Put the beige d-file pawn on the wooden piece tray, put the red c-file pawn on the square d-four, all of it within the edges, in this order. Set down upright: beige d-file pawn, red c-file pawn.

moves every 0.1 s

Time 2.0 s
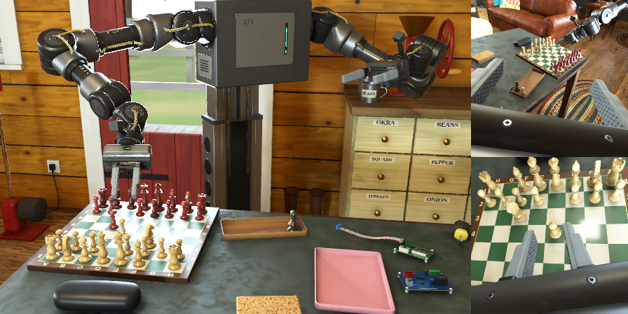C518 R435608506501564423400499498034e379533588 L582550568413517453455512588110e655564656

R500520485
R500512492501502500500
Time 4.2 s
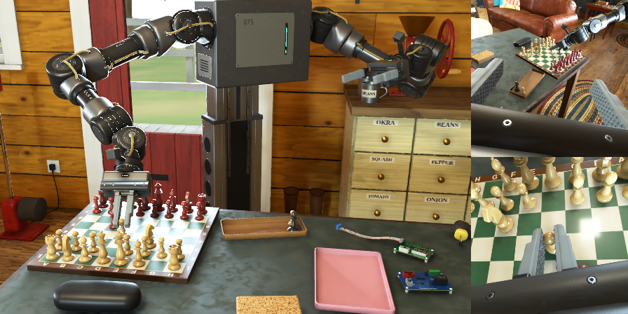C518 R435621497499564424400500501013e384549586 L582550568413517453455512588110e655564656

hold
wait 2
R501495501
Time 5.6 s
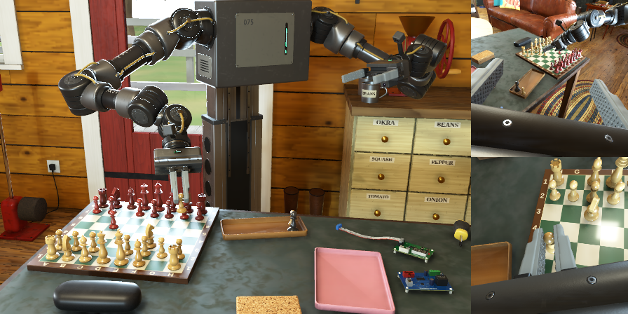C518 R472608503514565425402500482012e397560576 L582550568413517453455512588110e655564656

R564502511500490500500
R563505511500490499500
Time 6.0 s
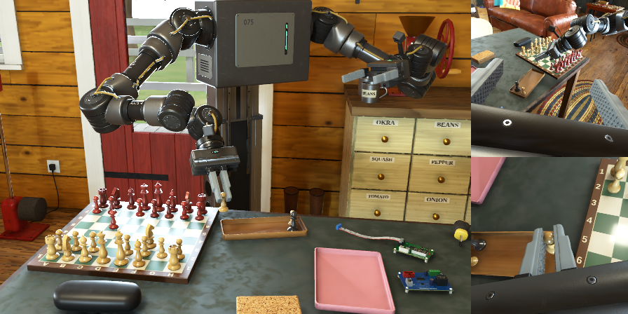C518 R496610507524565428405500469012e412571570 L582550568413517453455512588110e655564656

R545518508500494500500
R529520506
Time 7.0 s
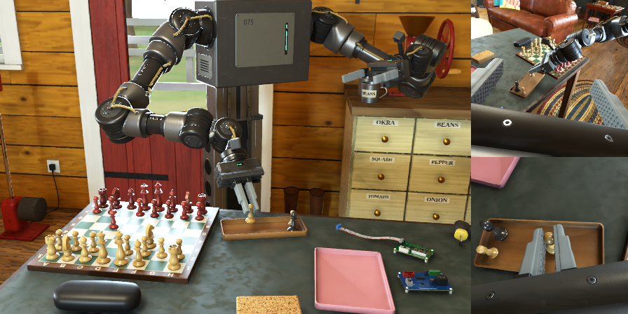C518 R509618509528565429407500464012e421577570 L582550568413517453455512588110e655564656

R500514499
R500511499
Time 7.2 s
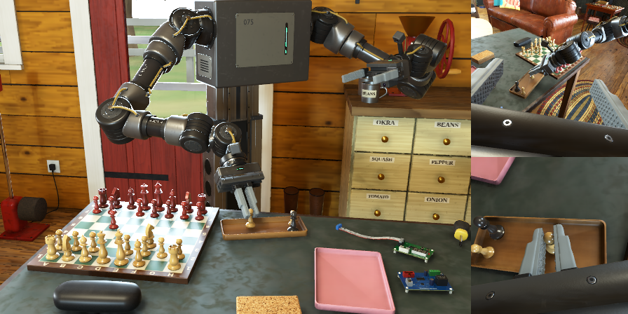C518 R509621508528565429407500464012e421577570 L582550568413517453455512588110e655564656

R500507500
R500504500
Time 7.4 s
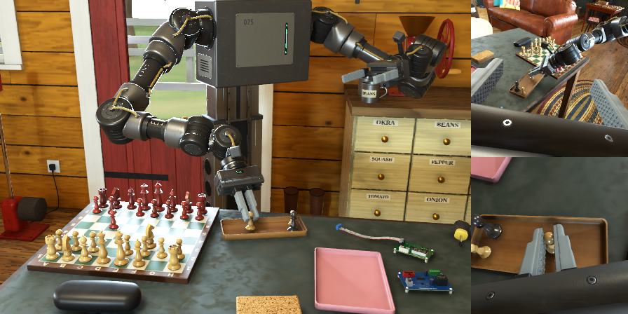C518 R509623508528565429407500464012e421578570 L582550568413517453455512588110e655564656

R500502501
hold
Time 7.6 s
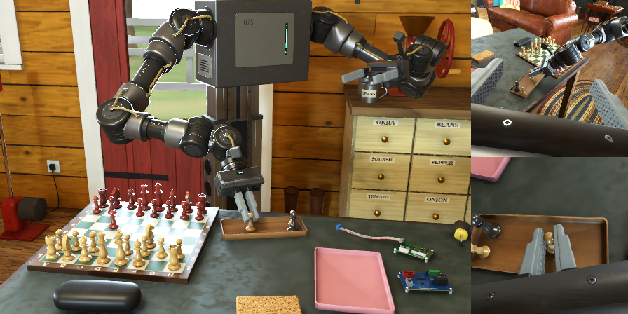C518 R509623508528565429407500464012e421578570 L582550568413517453455512588110e655564656

hold
hold
R500501500500500500522
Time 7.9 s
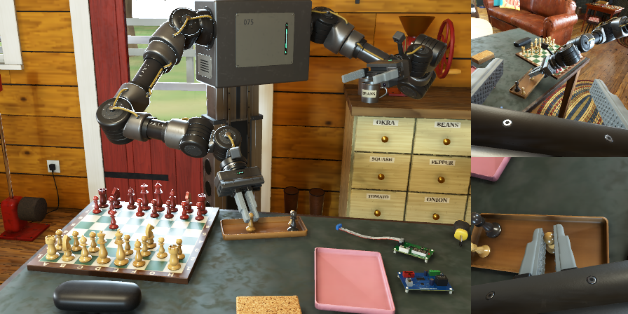C518 R509623508528565429407500464012e421578570 L582550568413517453455512588110e655564656

hold
hold
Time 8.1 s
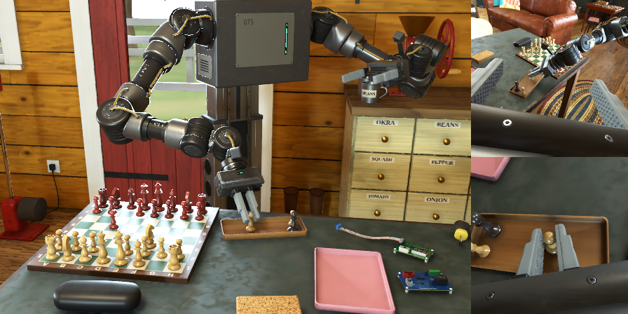C518 R509623509528564429407500464016e421578570 L582550568413517453455512588110e655564656

hold
hold
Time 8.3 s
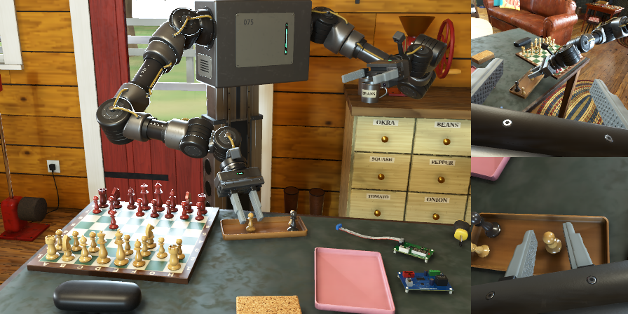C518 R509623508528565429407500464034e421578570 L582550568413517453455512588110e655564656

hold
R497492504
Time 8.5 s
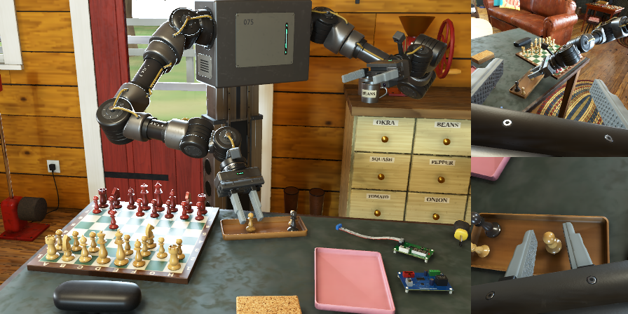C518 R509623509528565429407500464034e421578570 L582550568413517453455512588110e655564656

R493484508
R482475511500501500500
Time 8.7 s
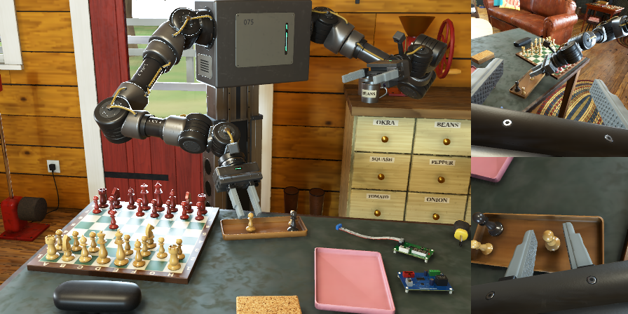C518 R508620510528565429407500464034e419577570 L582550568413517453455512588110e655564656

R470471512500503500500
R454473509500507500500
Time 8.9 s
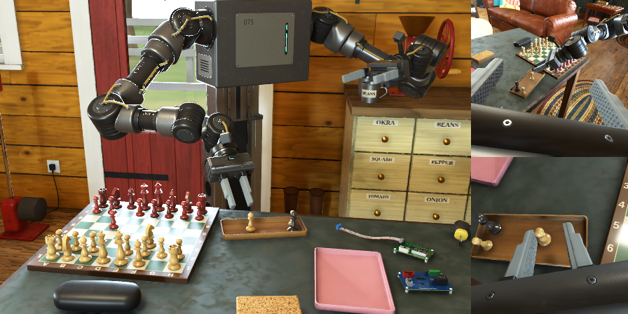C518 R501614513526564428406500466034e415575571 L582550568413517453455512588110e655564656

R444479505501511500500
R438486501502513501500
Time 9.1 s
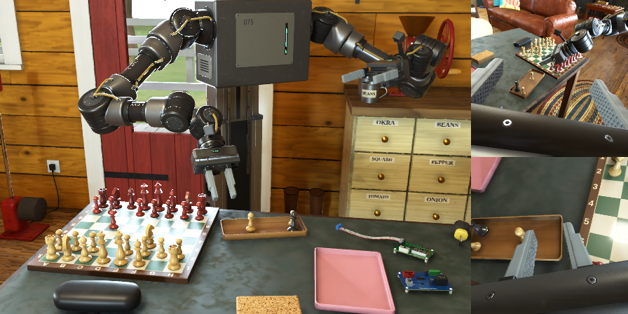C518 R493611514522565427404500471034e409571573 L582550568413517453455512588110e655564656

R437490498502514501500
R436494498502515501500
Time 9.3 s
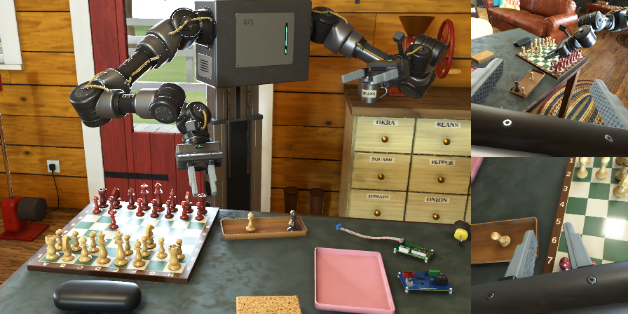C518 R478608514514566426402500482034e403566574 L582550568413517453455512588110e655564656

R434497498502515500500
R434499498502515500500
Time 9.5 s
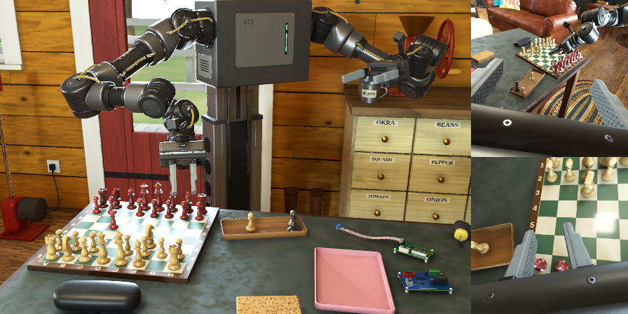C518 R466608514507567426400501492034e397561576 L582550568413517453455512588110e655564656

R434501497501514500500
R436503497501514500500
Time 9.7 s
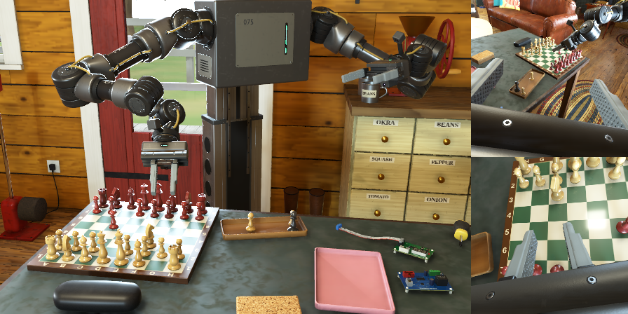C518 R453608513500567426400501501034e391554580 L582550568413517453455512588110e655564656

R436505498501514501500
R442508499501512501500
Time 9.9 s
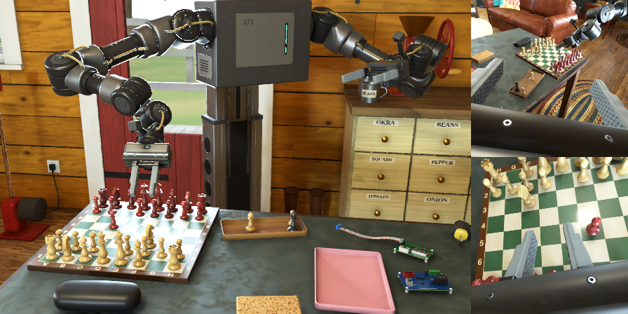C518 R441609513493568427401500510034e385547584 L582550568413517453455512588110e655564656

R449510499501509501500
R462510500501505500500
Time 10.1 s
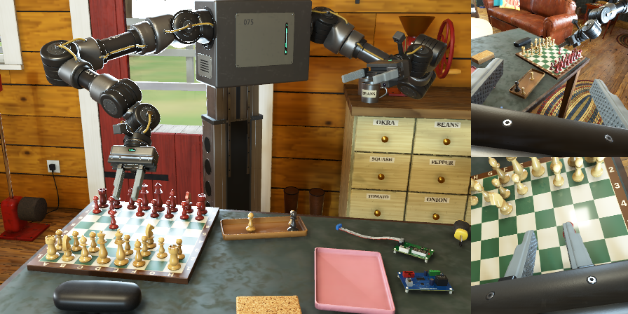C518 R432611513488568428401500516034e381540586 L582550568413517453455512588110e655564656

R476508500
R489505500
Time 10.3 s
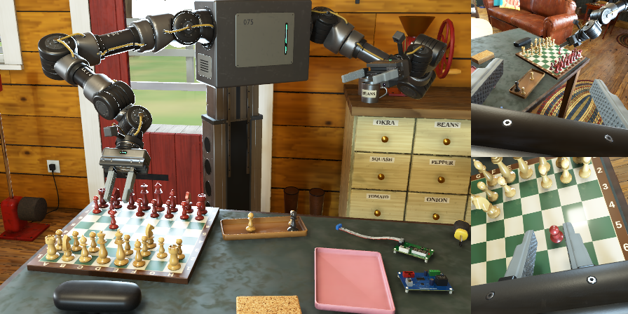C518 R428612513488568428401500517034e379536588 L582550568413517453455512588110e655564656

hold
R499500500
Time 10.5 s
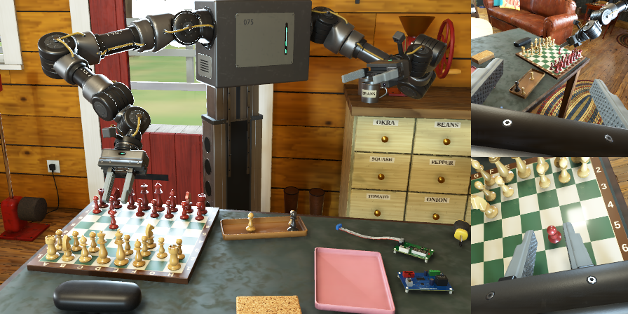C518 R428613513488568428401500517034e379536588 L582550568413517453455512588110e655564656

hold
hold
R499506497
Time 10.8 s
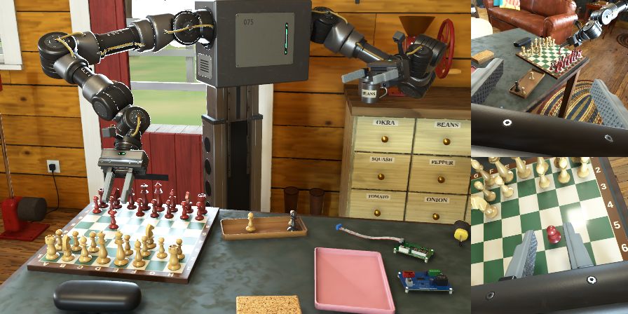C518 R428613513488568428401500517034e379535588 L582550568413517453455512588110e655564656

R498512493
R498518490
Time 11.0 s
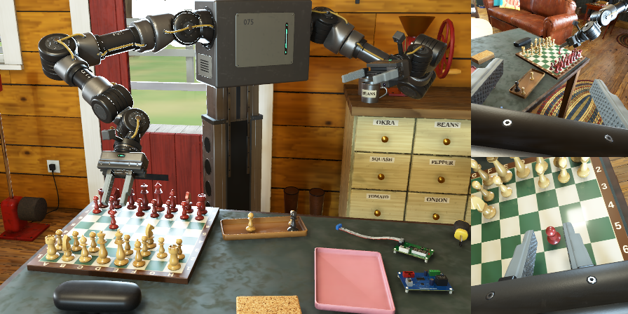C518 R427615512488568428401500517034e380537588 L582550568413517453455512588110e655564656

R498517489
R499513492
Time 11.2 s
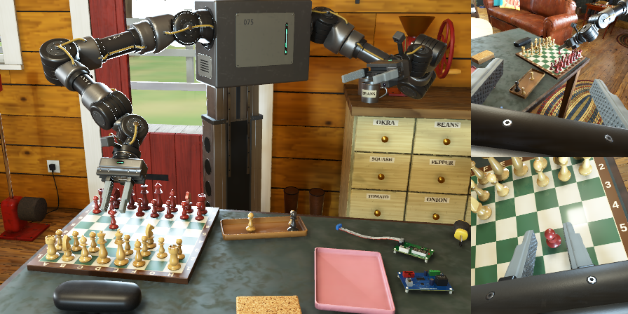C518 R427618510488568428401500517034e380540588 L582550568413517453455512588110e655564656

R499508495
R500504497
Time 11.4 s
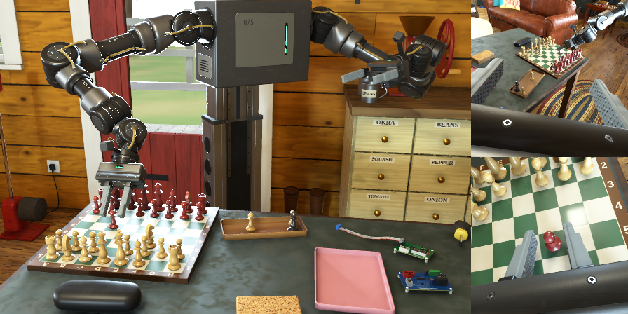C518 R426620509488568428401500517034e381542588 L582550568413517453455512588110e655564656

hold
hold
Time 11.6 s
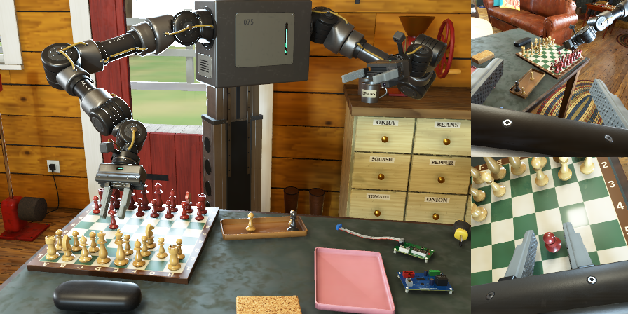C518 R427621508488568428401500517034e381543588 L582550568413517453455512588110e655564656

hold
R500500500500500500466
hold
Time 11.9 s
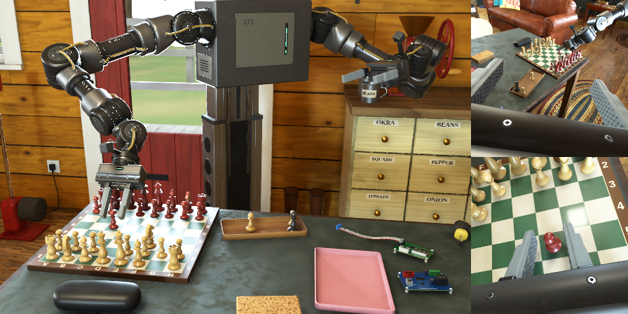C518 R427621508488568428401500517034e381543588 L582550568413517453455512588110e655564656

hold
hold
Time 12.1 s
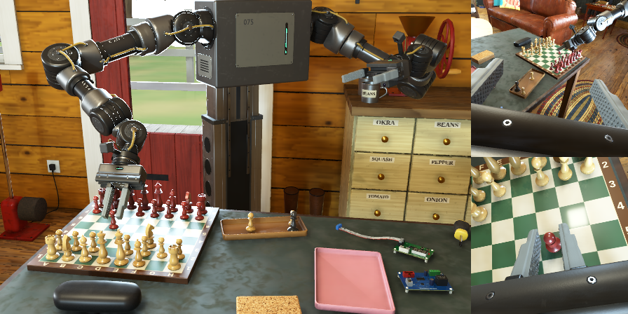C518 R427621508488568428401500517017e381543588 L582550568413517453455512588110e655564656

hold
hold
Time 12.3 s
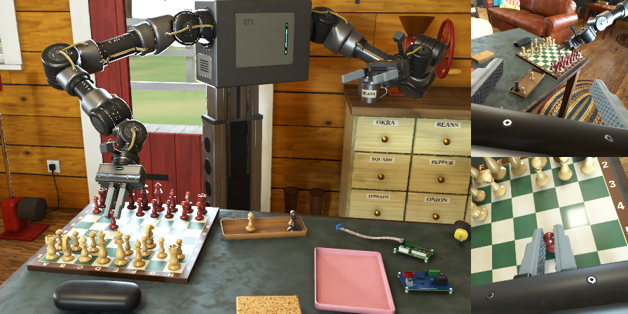C518 R427621508488568428401500517012e381543588 L582550568413517453455512588110e655564656

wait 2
R500496500
R502491497
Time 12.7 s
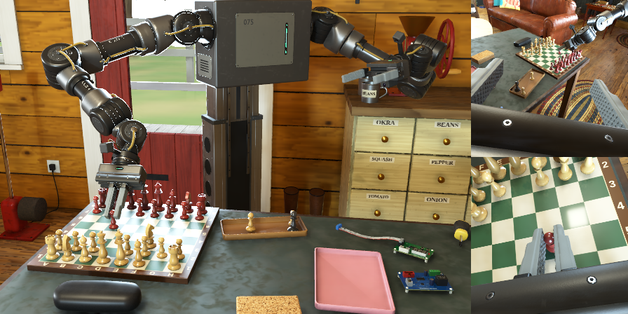C518 R427620508488568428401500517012e381543588 L582550568413517453455512588110e655564656

R509487487500501500500
R517488478
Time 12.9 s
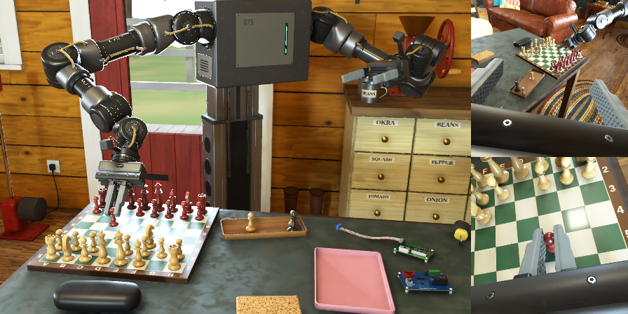C518 R428618507488568428401500517012e381543587 L582550568413517453455512588110e655564656

R520497474500502500500
R518506477
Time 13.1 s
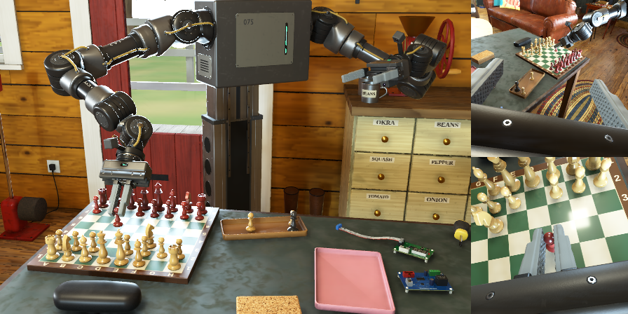C518 R432617501487568428402500518012e385548585 L582550568413517453455512588110e655564656

R511511485
R505509493
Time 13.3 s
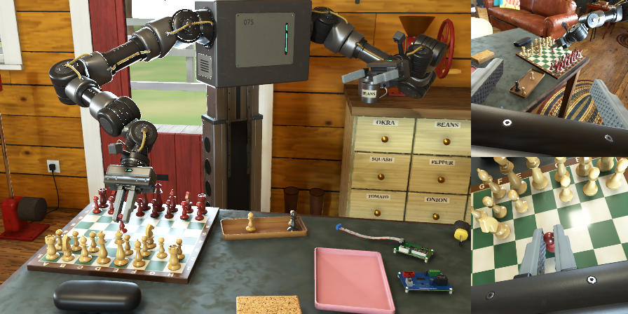C518 R434619498487569428402500519012e388553583 L582550568413517453455512588110e655564656

R501507499
hold
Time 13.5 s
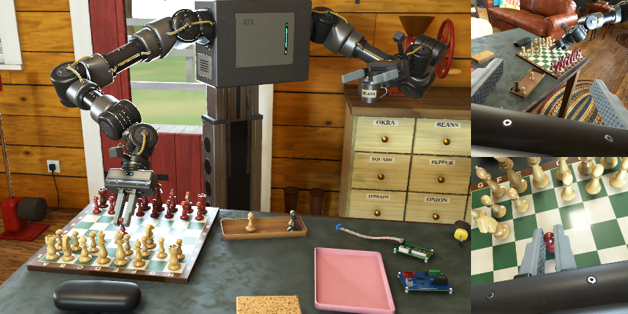C518 R434620497487568428402500518012e389555583 L582550568413517453455512588110e655564656

R500502500
hold
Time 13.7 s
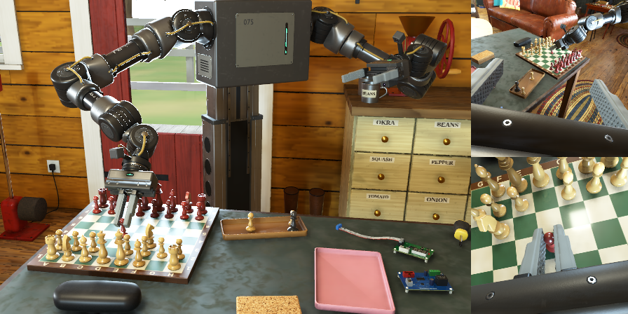C518 R435621497487568428402500518012e389555583 L582550568413517453455512588110e655564656

hold
R500501500500500500522
hold
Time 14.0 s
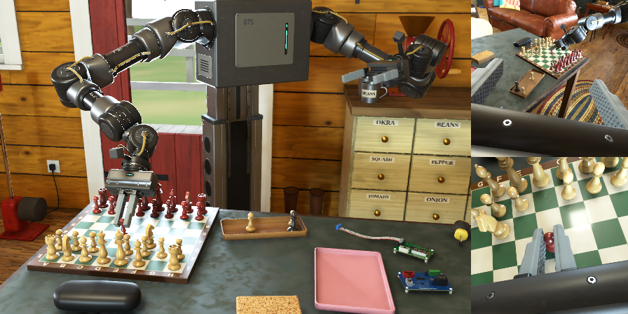C518 R435621497487568428402500518012e389555583 L582550568413517453455512588110e655564656

hold
hold
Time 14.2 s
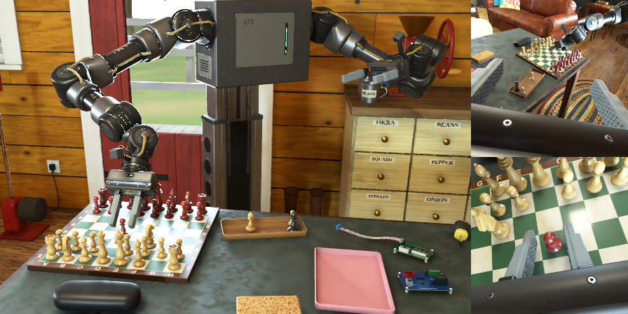C518 R435621497487568428402500518034e389555583 L582550568413517453455512588110e655564656

R500498501
R500492505
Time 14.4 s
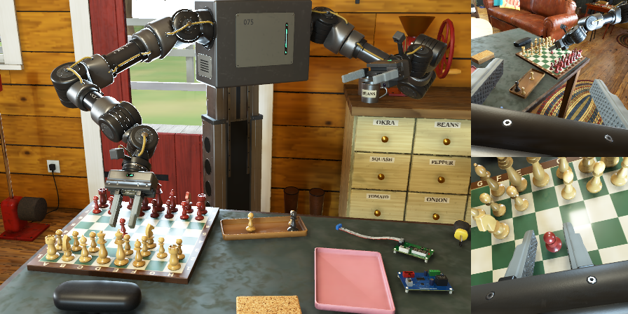C518 R435621497487568428402500518034e389555583 L582550568413517453455512588110e655564656

R501484510
R503471518
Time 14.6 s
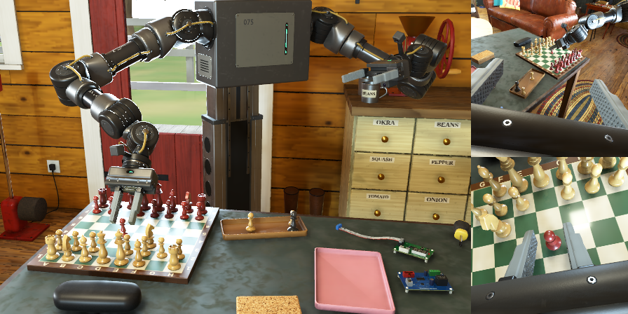C518 R435618499487568428402500518034e388553583 L582550568413517453455512588110e655564656

R505461524
R505454527
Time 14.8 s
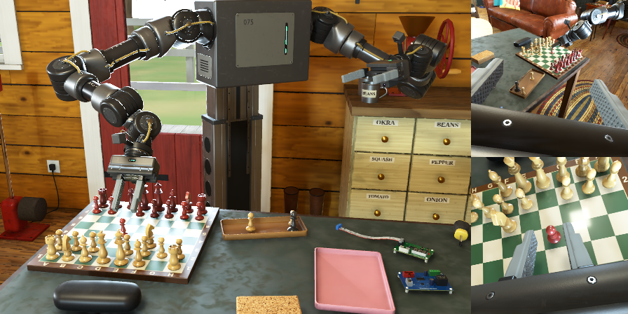C518 R436611503487568428402500518034e386549583 L582550568413517453455512588110e655564656

R505455527
R503463521e506487486
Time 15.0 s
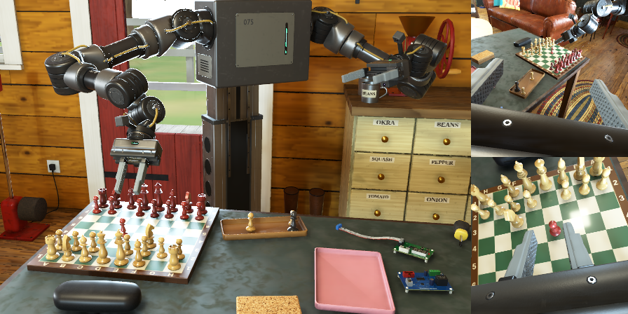C518 R437602509487568428402501518034e386546582 L582550568413517453455512588110e655564656

R501474514e507489486
R499486507e505492491
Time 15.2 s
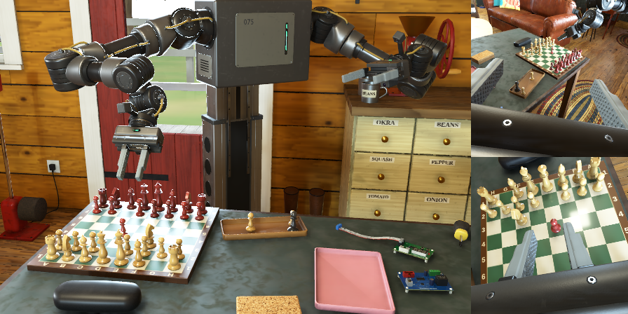C518 R438598512487568428402500518034e387543579 L582550568413517453455512588110e655564656

hold
hold
